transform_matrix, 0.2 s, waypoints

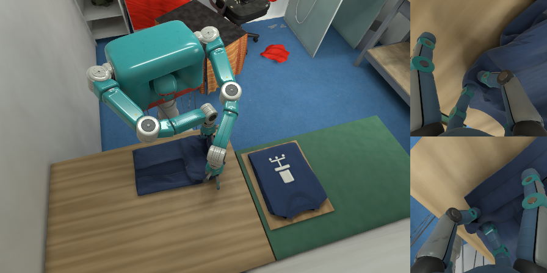R 354 98 43, 2 0 -100, -7 -100 0, 0, tips 0 -6 122, 76 0 122, 0 8 121, -80 0 121. L 554 16 40, 0 -3 -100, -23 -97 3, 0, tips 0 7 121, 76 0 122, 0 -7 122, -84 0 118. Base. Camera 899 -226 1132, -44 25 -86, 49 87 0
right matrix: 0.998 -0.067 0.016 0.354 -0.067 -0.998 -0.003 0.098 0.016 0.002 -1.000 0.043; gripper: 0.000; thumb: 0.000 -0.006 0.122; index: 0.076 0.000 0.122; middle: 0.000 0.008 0.121; ring: -0.080 0.000 0.121
left matrix: 0.973 -0.231 0.002 0.554 -0.231 -0.972 -0.030 0.016 0.008 0.029 -1.000 0.040; gripper: 0.000; thumb: 0.000 0.007 0.121; index: 0.076 0.000 0.122; middle: 0.000 -0.007 0.122; ring: -0.084 0.000 0.118
base: 0.000 0.000 0.000

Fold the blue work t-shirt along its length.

right matrix: 0.997 -0.076 0.014 0.350 -0.076 -0.997 0.009 0.090 0.013 -0.010 -1.000 0.065; thumb: 0.000 0.024 0.095; middle: 0.000 -0.028 0.084; ring: -0.080 0.000 0.120
left matrix: 0.973 -0.231 -0.003 0.552 -0.231 -0.972 -0.049 0.010 0.008 0.048 -0.999 0.058; thumb: 0.000 -0.020 0.098; index: 0.075 0.000 0.122; middle: 0.000 0.031 0.081; ring: -0.085 0.000 0.118
